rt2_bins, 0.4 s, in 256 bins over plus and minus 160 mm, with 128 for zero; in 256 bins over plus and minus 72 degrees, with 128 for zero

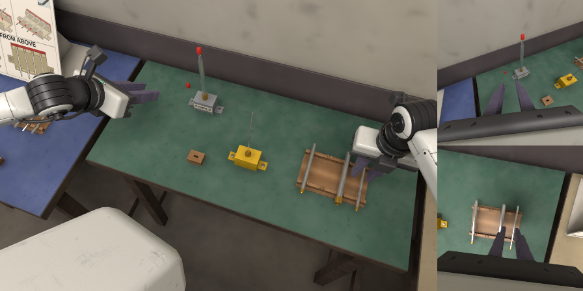R 574 -319 67, 7 2 -100, -3 -100 -2, 24. L 585 215 173, 67 -22 -71, -31 -95 0, 32. Camera 174 -123 797, 45 18 -87, 31 -95 -4

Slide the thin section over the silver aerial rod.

0 132 121 102 127 134 127 206 128 128 128 128 128 128 191
